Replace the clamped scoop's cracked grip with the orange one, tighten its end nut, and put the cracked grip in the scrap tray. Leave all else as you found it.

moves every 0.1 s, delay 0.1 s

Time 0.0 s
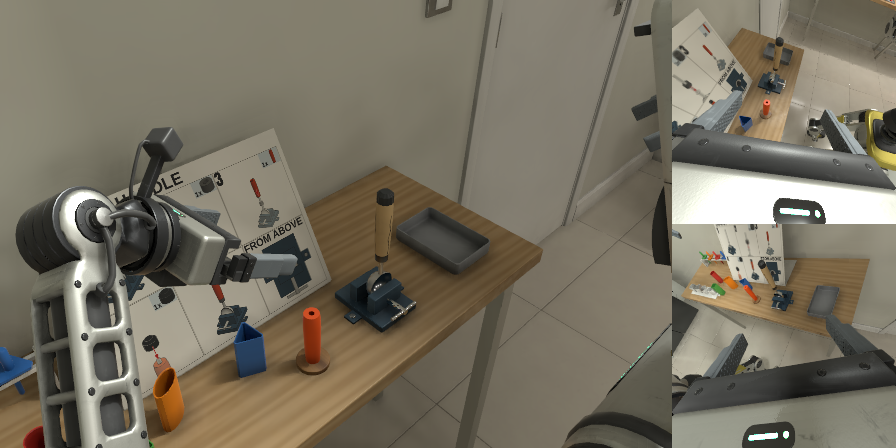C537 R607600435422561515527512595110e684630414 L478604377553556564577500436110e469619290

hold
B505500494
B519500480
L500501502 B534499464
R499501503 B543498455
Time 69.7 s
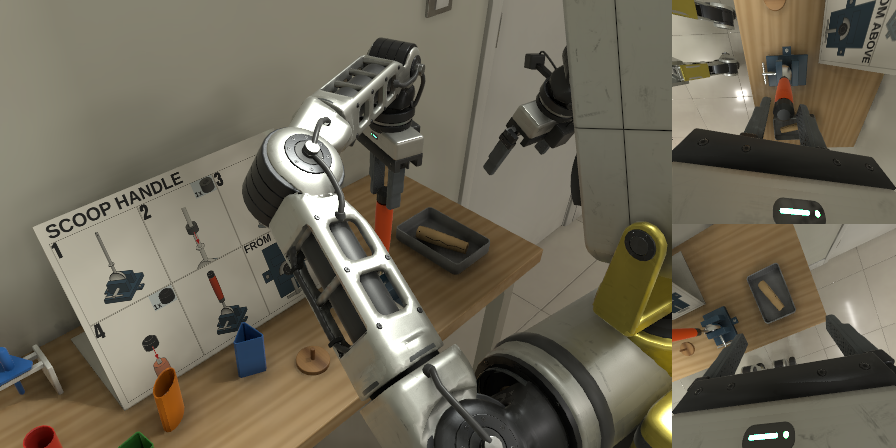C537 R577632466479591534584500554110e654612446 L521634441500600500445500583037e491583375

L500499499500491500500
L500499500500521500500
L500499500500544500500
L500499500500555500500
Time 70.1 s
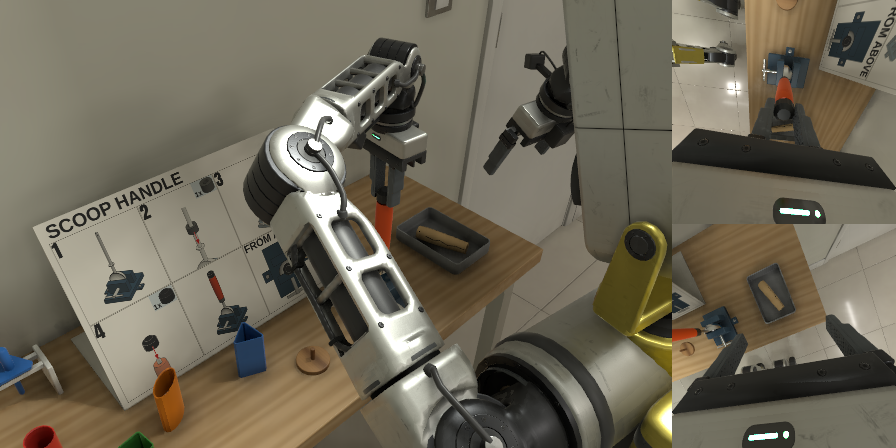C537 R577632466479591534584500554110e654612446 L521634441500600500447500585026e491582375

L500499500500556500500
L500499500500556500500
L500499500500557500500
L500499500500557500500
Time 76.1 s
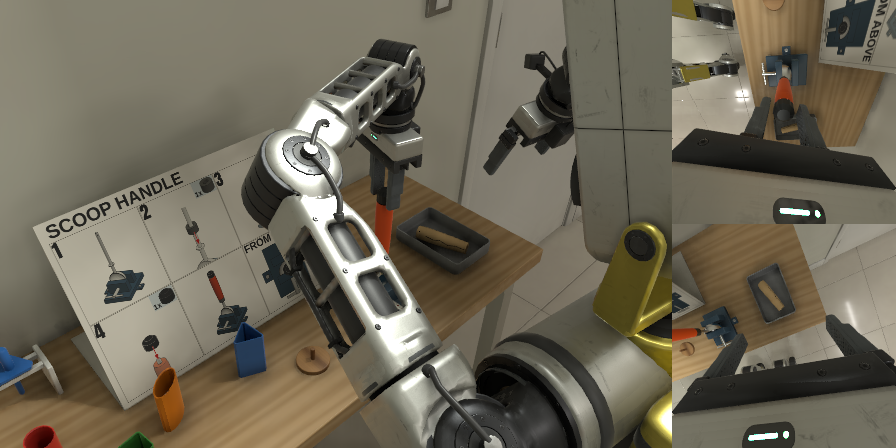C537 R577632466479592534584500554110e654612446 L521635441500600500446500584037e490583375

L500500500500490500500
L500500500500520500500
L500500500500544500500
L500500500500555500500
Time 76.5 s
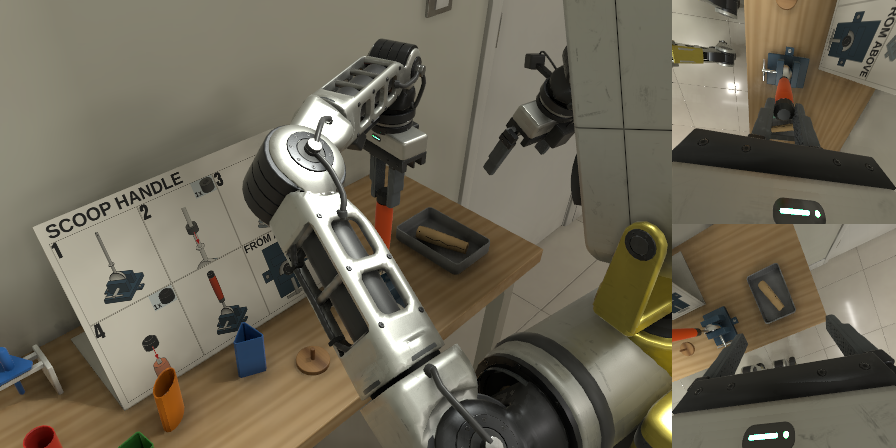C537 R577632466479591534584500554110e654611446 L521635441500600500447500585026e491582375

L500500500500557500500
L500500500500557500500
L500500500500557500500
L500500500500557500500
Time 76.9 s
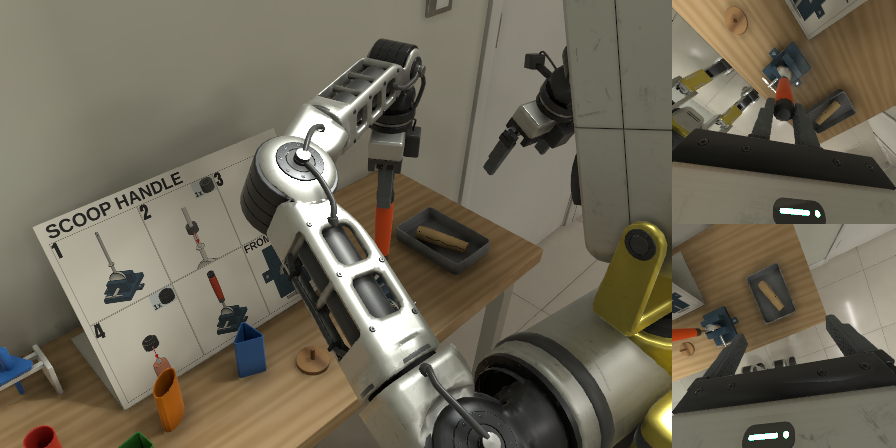C537 R577632466479591534584500554110e654611446 L521635441500600500527500596026e489586376

L500500500500556500500
L500500500500556500500
L500500500500557500500
L500500500500557500500
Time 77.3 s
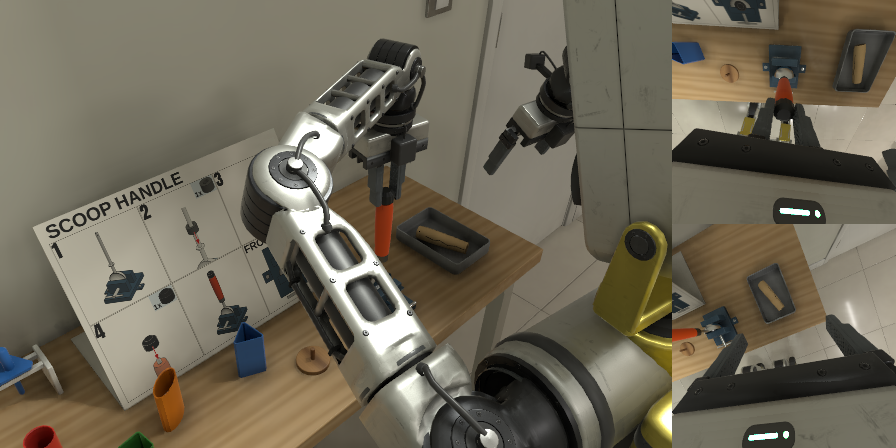C537 R577632466479591534584500554110e654611446 L521635441500600500589500545026e488589377

L500500500500557500500
L500500500500557500500
L499500500500557500500
L499500500500557500500
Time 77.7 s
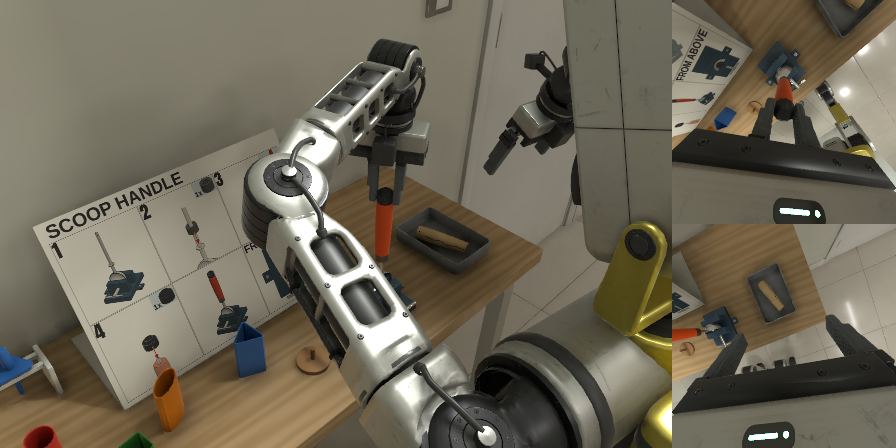C537 R577632466479591534584500554110e654611446 L521635441500600500593500463026e488592377

L499500500500556500500
L499500500500556500500
L499500500500557500500
L499500500500557500500
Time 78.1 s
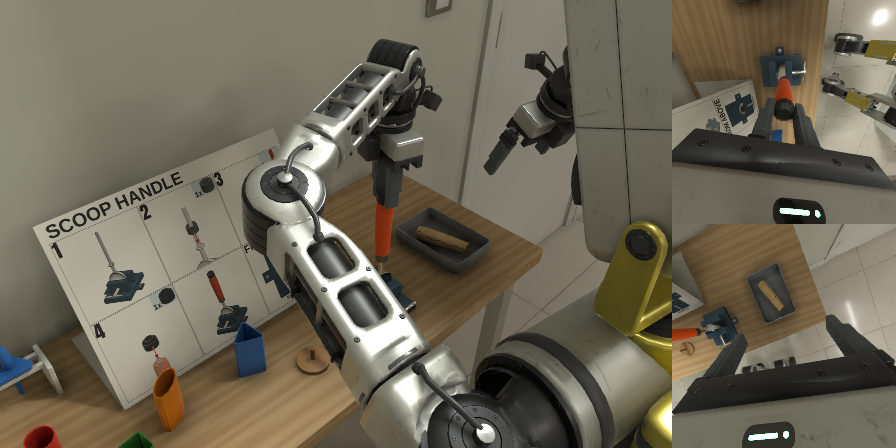C537 R577632466479591534584500554110e654611446 L521635441500600500536500407026e487594378

L499500500500557500500
L499500500500556500500
L499500500500556500500
L499500500500557500500
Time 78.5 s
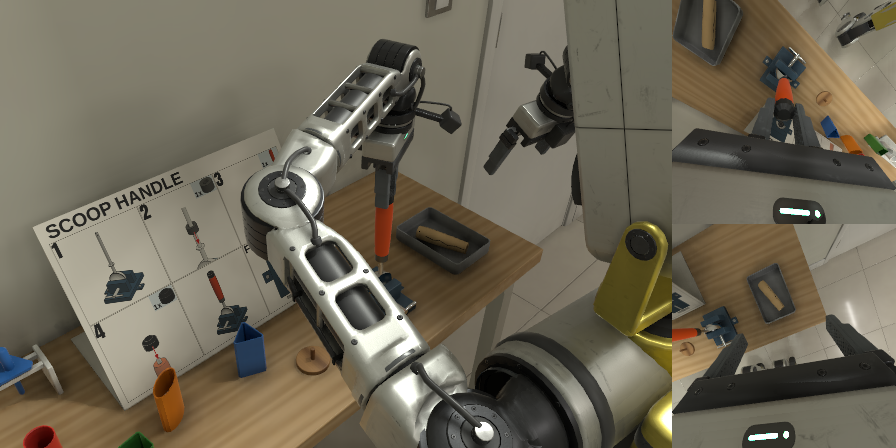C537 R577632466479591534584500554110e654611446 L521635441500600500455500411026e487596378

L499500500500557500500
L499500500500557500500
L499500500500557500500
L499500500500557500500
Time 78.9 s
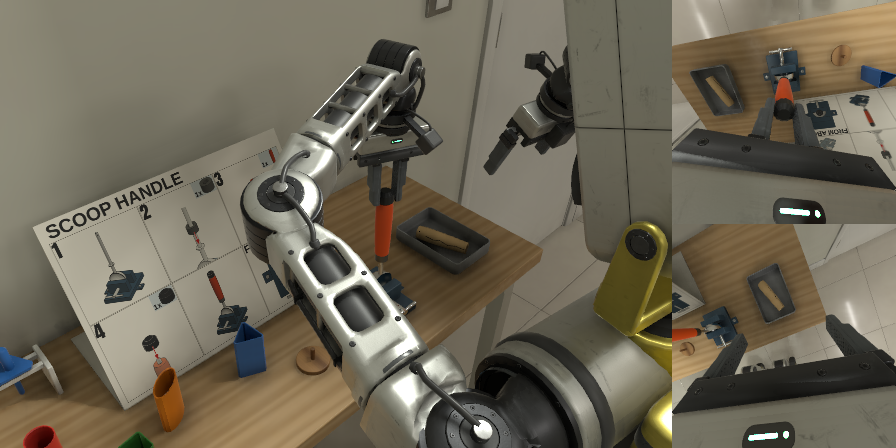C537 R577632466479591534584500554110e654611446 L521635440500600500403500474026e487597379

L499500500500553500500
L499500500500533500500
L500500500500512500500
hold
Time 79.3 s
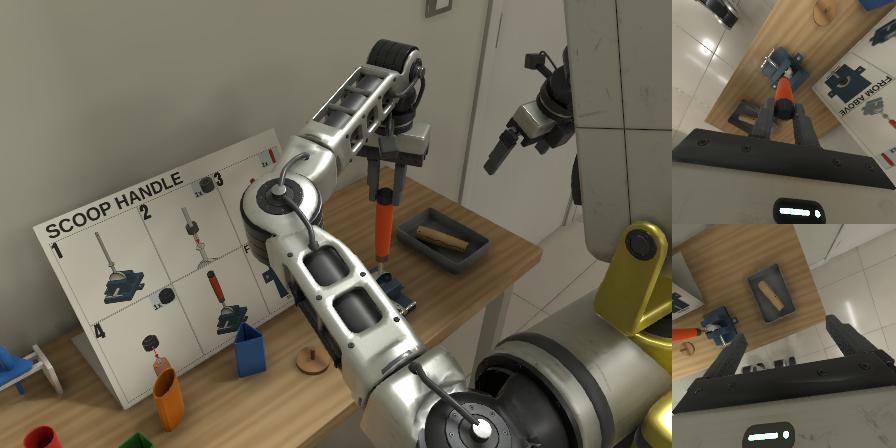C537 R577632466479591534584500554110e654611446 L521635440500600500406500534026e487598379

hold
L499500500500501500515
L499500500500497500511
L500500500500477500500
L501500500500456500500
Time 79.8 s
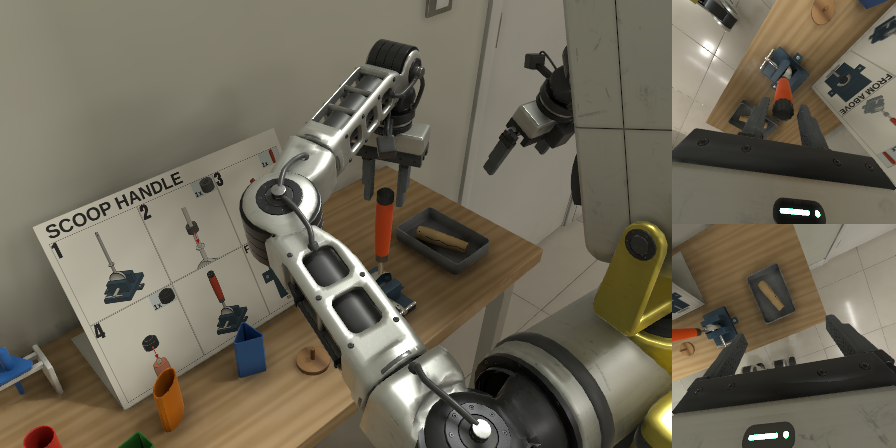C537 R577632466479591534584500554110e654611446 L520635440500600500406500533037e487598379

L501500500500446500500
L500499500500444500500
L500499500500443500500e500492497
L500500500500443500500
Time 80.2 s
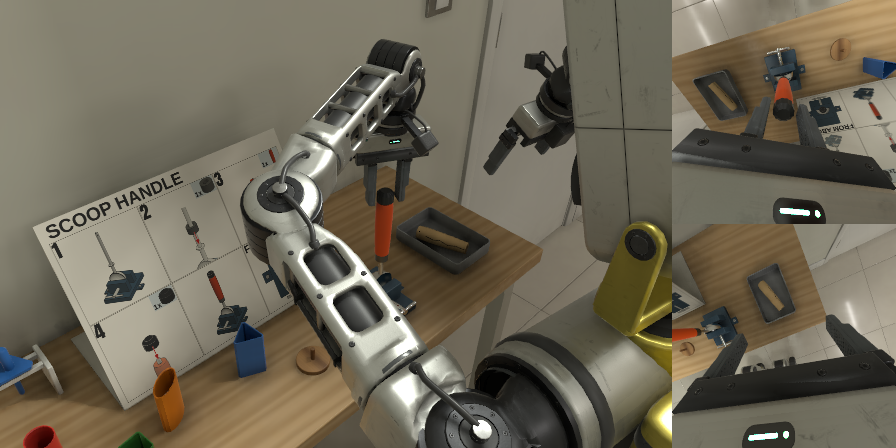C537 R577632466479591534584500554110e654611446 L521635440500600500407500463037e487597379

L500500500500444500500
L500500500500444500500
L500500500500443500500
L500500500500443500500
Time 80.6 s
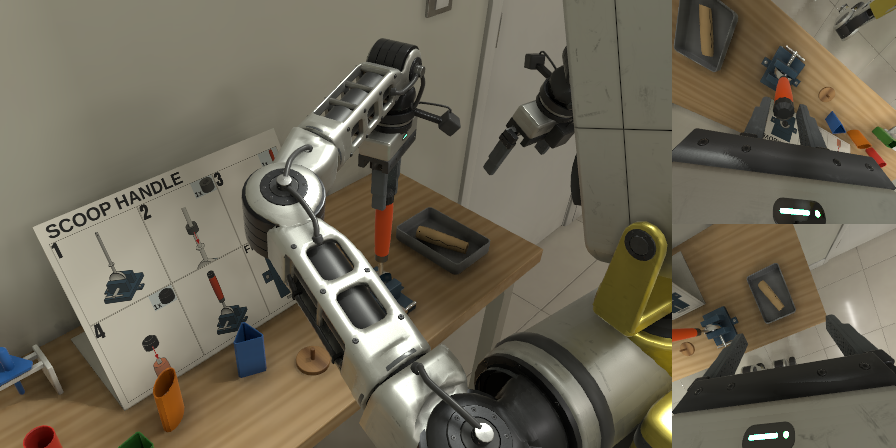C537 R577632466479591534584500554110e654611446 L521635440500600500465500406037e488595378

L500500500501443500500
L500500500501444500500
L500500500500444500500
L500500500500443500500
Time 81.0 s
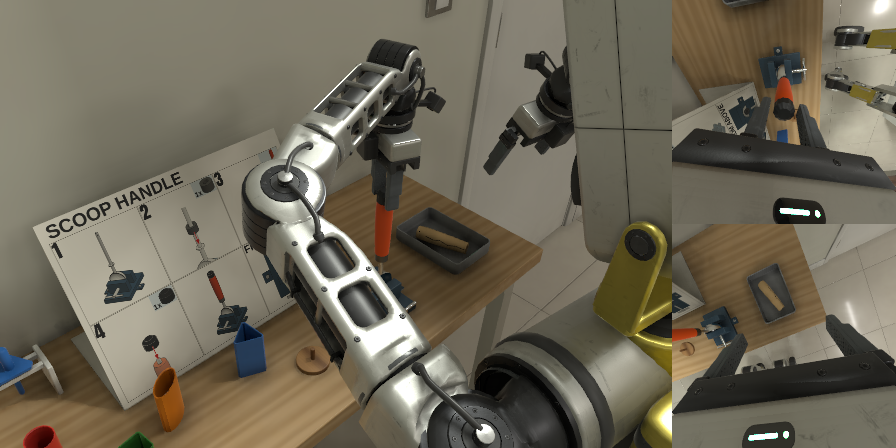C537 R577632466479591534584500554110e654611446 L521635440500600500546500411037e487593378

L500500500500443500500
L500500500500444500500
L500500500500444500500
L500500500500443500500
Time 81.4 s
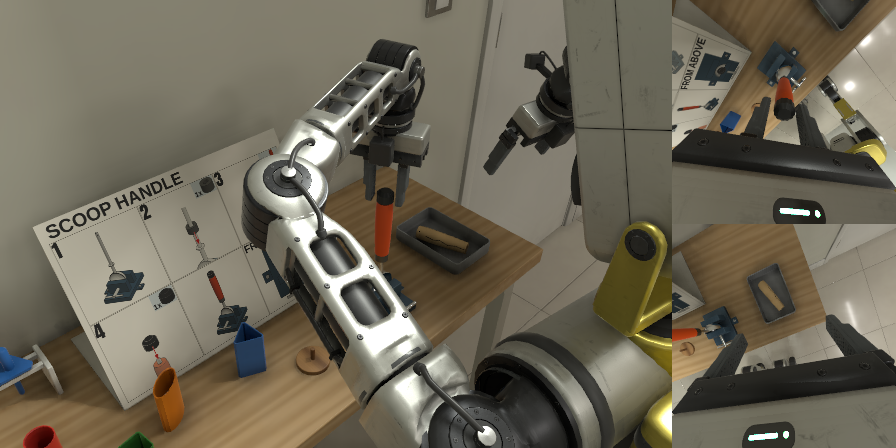C537 R577632466479591534584500554110e654611446 L521635440500600500597500474037e488592377

L500500500500443500500
L500500500500443500500
L500500500500443500500
L500500500500444500500
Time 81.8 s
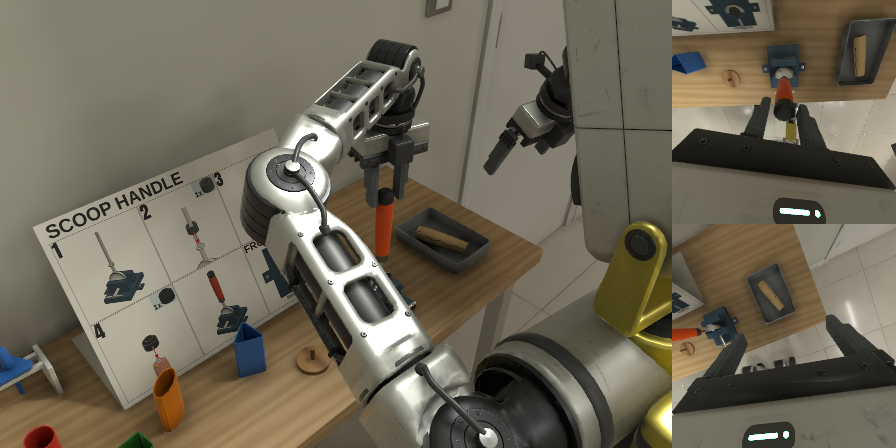C537 R577632466479591534584500554110e654611446 L521635440500600500584500555037e488589377

L500500500500444500500
L500500500499443500500e504490498
L500500500499443500500
L500499500500444501500
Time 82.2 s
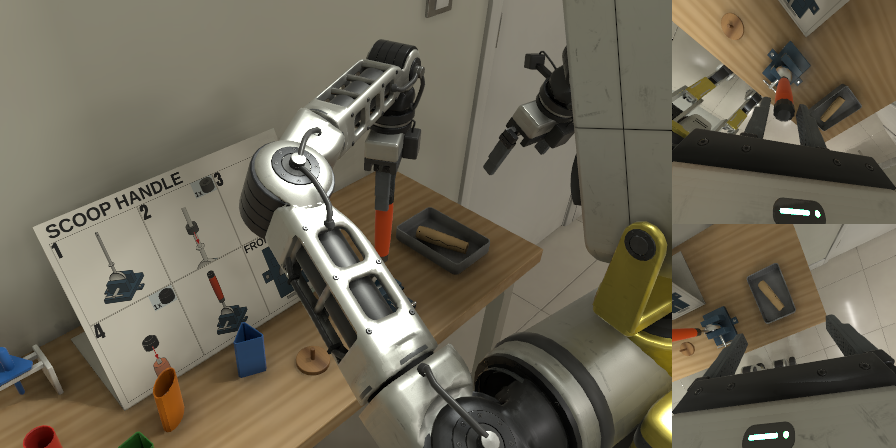C537 R577632466479591534584500554110e654611446 L521635441500600500516500599037e489586376

L500500500500444501500
L501500500500447500478
L500500500500466500500
L500500500500490500500
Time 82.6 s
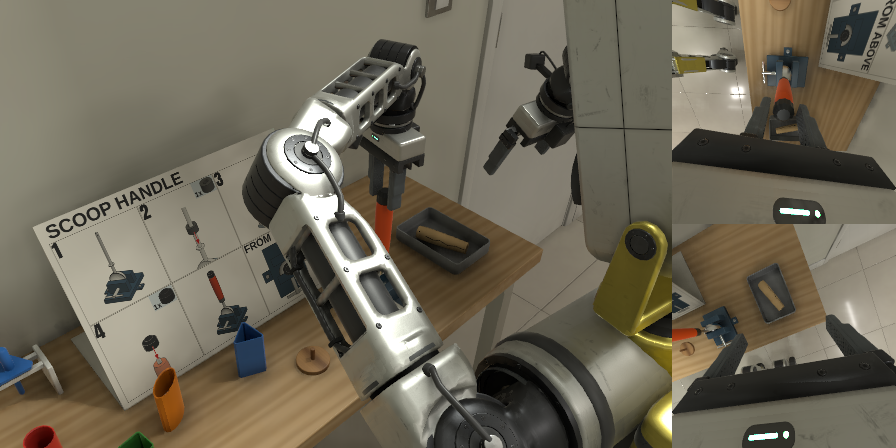C537 R577632466479591534584500554110e654611446 L521635441500600500439500579029e491583375

L500500500500520500500
L500500500500544500500
L500500500500555500500
L500500500500557500500
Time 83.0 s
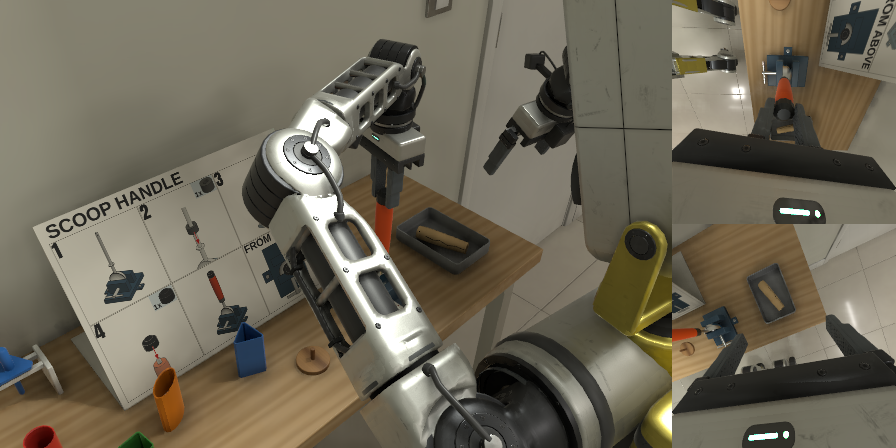C537 R577632466479591534584500554110e654611446 L521635441500600500456500590027e490584375

L500500500500557499500
L500500500500557499500
L500500500500557500500
L500500500500557500500
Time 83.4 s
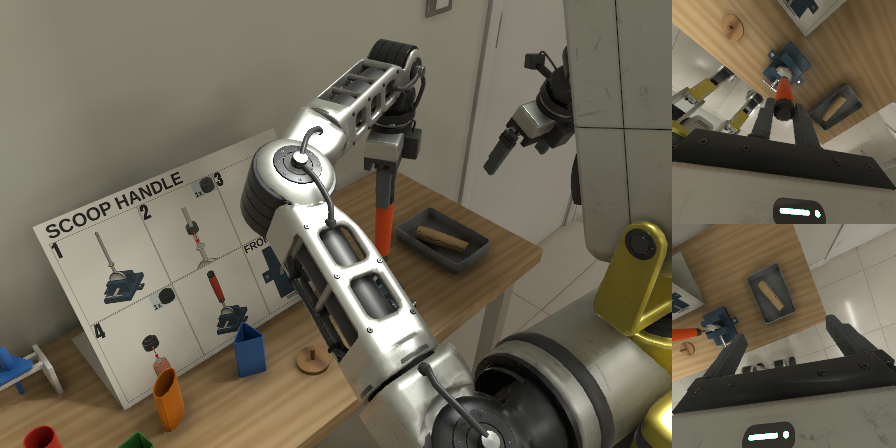C537 R577632466479591534584500554110e654611446 L521635441500600500538500593027e489587376

L500500500500557500500
L500500500500556500500
L500500500500556500500
L500500500500557500500
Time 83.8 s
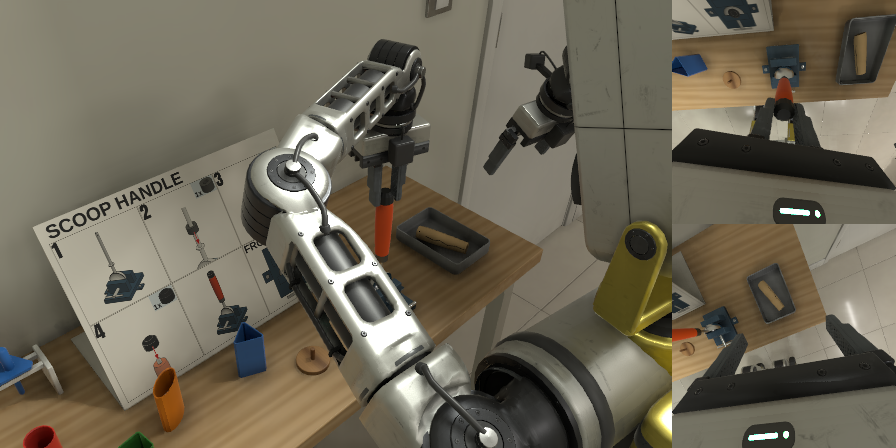C537 R577632466479591534584500554110e654611446 L521635441500600500594500534027e488590377

L500500500500557500500
L499500500500557500500
L499500500499557500500
L499500500499557500500
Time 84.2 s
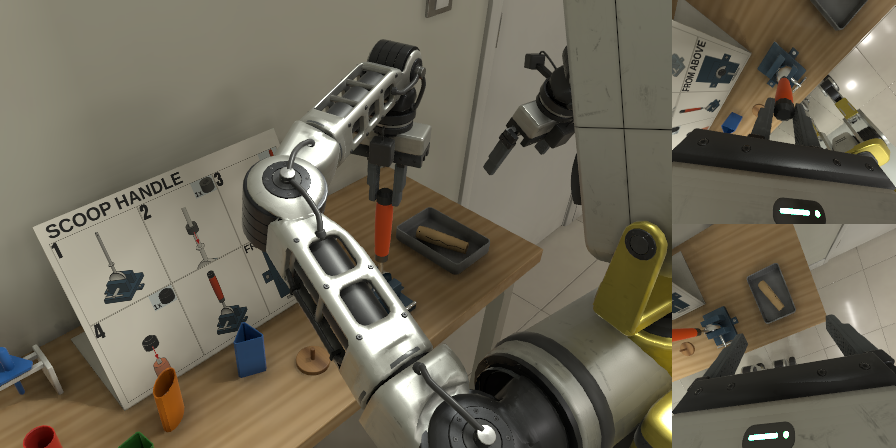C537 R577632466479591534584500554110e654611446 L521635441500600500588500453027e488593378

L499500500500557499500
L499500500500556499500
L499500500499556500500
L499500500499557500500
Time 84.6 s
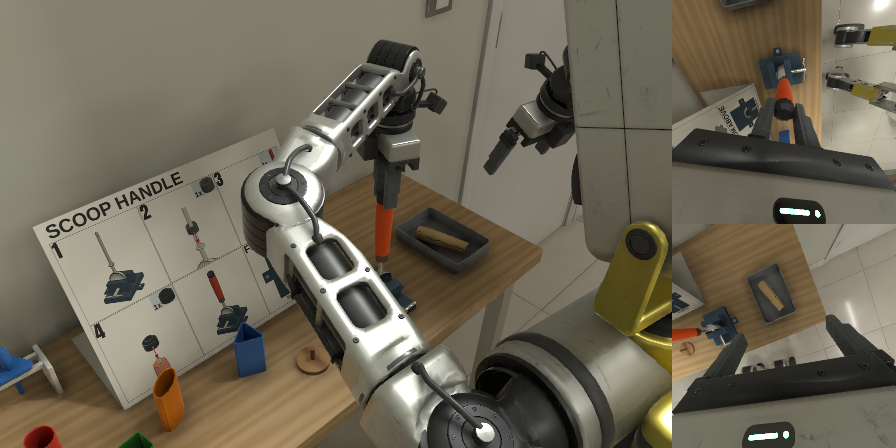C537 R577632466479591534584500554110e654611446 L521635441500600500525500403027e487595378

L499500500500557500500
L499500500500557500500
L499500500500557500500
L499500500500556500500
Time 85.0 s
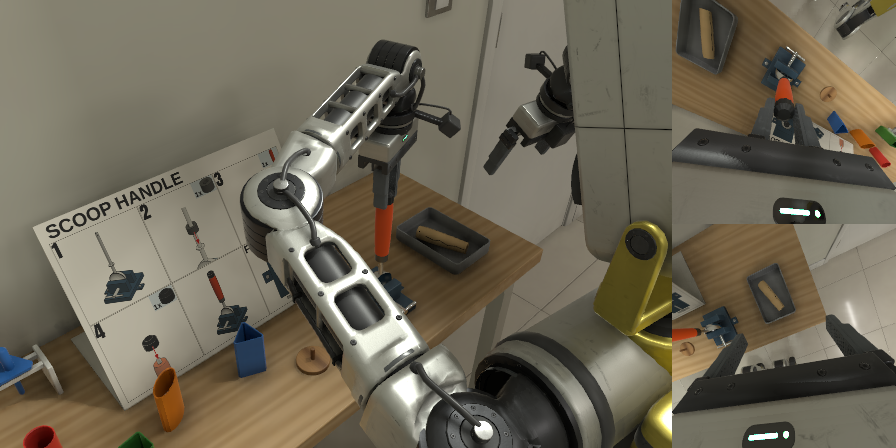C537 R577632466479591534584500554110e654611446 L521635441500600500444500417027e487597379

L499500500500556500500
L499500500500557500500
L499500500500557500500
L499500500500553500500
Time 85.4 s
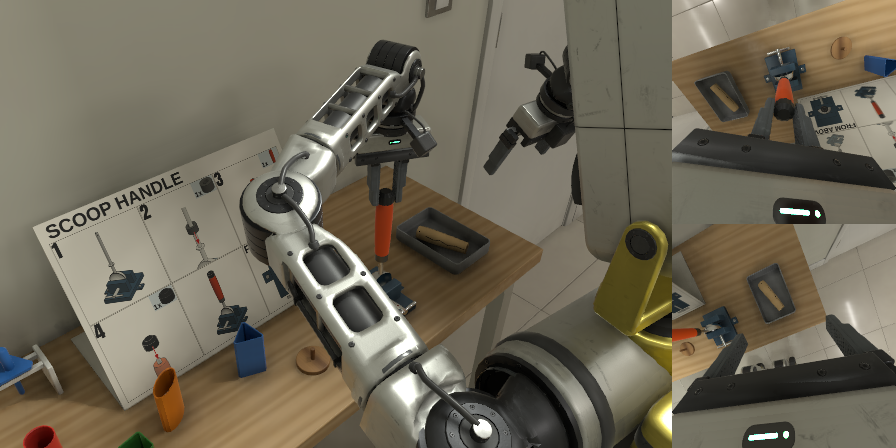C537 R577632466479591534584500554110e654611446 L521635440500600500401500485027e487598379

L499500500500534500500
hold
hold
hold
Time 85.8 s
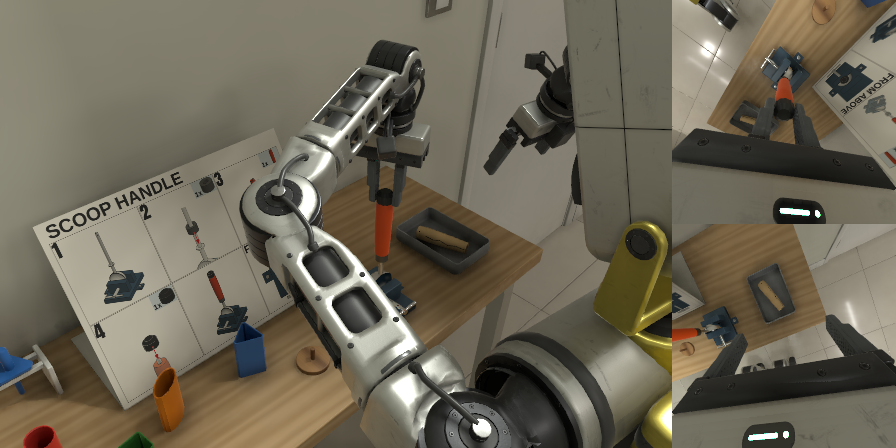C537 R577632466479591534584500554110e654611446 L521635440500600500407500536027e487599379

L499500500500500500515
L499500500500497500510
L499500500500478500500
L501500500500456500500
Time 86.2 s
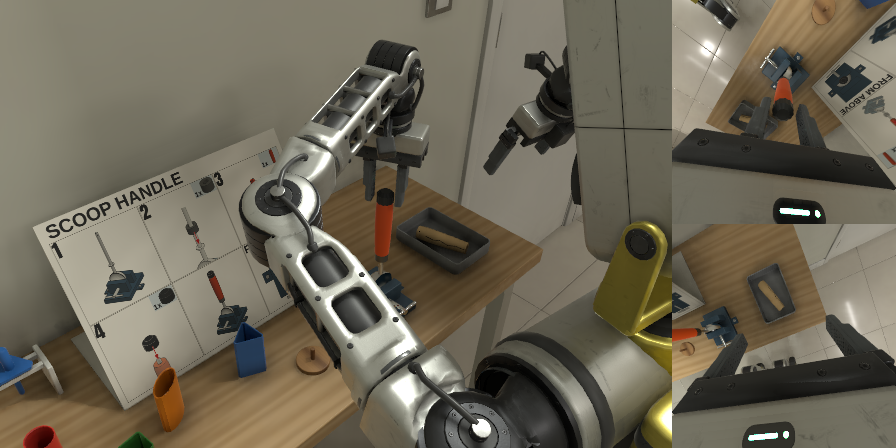C537 R576632466479591534584500554110e654611446 L520635440500600500405500531037e487599379

L501500500500446500500
L501500500500444500500
L500500500500444500500e501493499
L500500500500444500500
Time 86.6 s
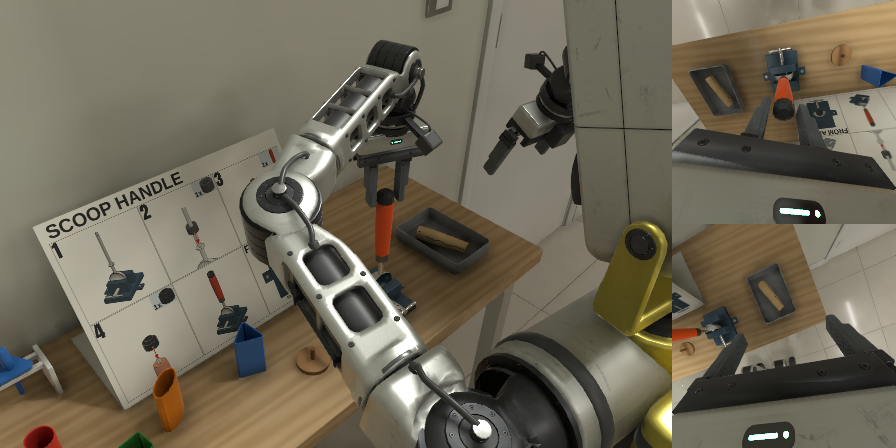C537 R577632466479591534584500554110e654611446 L521635440500600500411500455037e487598379

L500500500500444500500
L500500500500444500500
L500500500500444500500
L500500500500444500500
